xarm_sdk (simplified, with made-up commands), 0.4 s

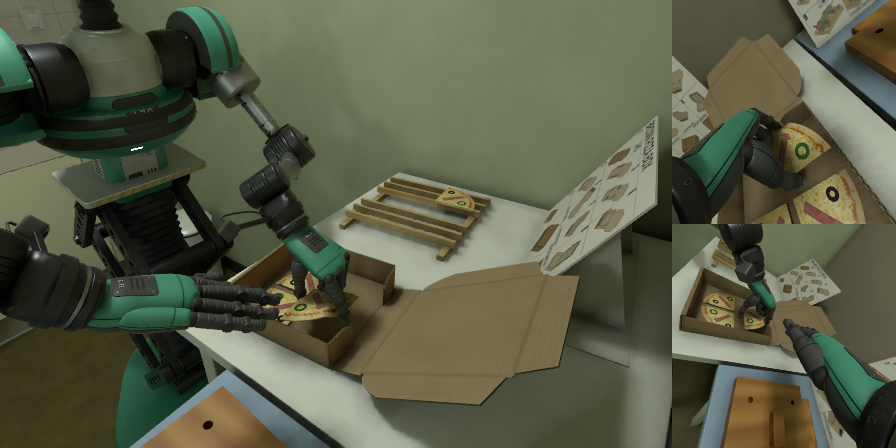R 598 -212 954, 5 17 -98, 33 93 18, 28, tips 56 104 74, 26 140 101, 5 153 102, -17 143 101, -40 124 84. L 578 19 846, 5 1 -100, -99 -12 -5, 51, tips 15 -2 125, 15 -92 127, 6 -45 63, -10 -42 57, -22 -42 52. Base. Camera 968 -350 1317, -60 62 -50, 74 67 -4
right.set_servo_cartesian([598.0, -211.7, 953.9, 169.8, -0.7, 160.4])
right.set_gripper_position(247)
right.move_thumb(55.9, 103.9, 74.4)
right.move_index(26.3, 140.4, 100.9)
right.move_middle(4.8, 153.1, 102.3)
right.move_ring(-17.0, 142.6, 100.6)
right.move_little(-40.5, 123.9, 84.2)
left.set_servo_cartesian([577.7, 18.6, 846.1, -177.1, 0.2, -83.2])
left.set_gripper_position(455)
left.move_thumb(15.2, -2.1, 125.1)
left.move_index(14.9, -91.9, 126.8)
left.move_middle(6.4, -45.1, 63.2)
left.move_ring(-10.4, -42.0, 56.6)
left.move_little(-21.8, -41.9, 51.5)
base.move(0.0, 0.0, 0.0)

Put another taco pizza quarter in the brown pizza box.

right.set_servo_cartesian([598.0, -212.0, 953.8, 169.8, -0.7, 160.4])
right.set_gripper_position(245)
right.move_thumb(55.8, 104.0, 74.3)
right.move_index(26.6, 143.3, 97.0)
right.move_middle(4.7, 153.3, 101.8)
right.move_ring(-17.4, 145.3, 96.6)
right.move_little(-40.8, 125.2, 83.2)
left.set_servo_cartesian([577.3, 17.9, 818.1, -177.0, 0.0, -83.2])
left.set_gripper_position(322)
left.move_thumb(15.2, -6.4, 125.6)
left.move_index(14.9, -87.8, 127.3)
left.move_ring(-10.6, -42.2, 56.4)
left.move_little(-21.1, -41.0, 52.1)
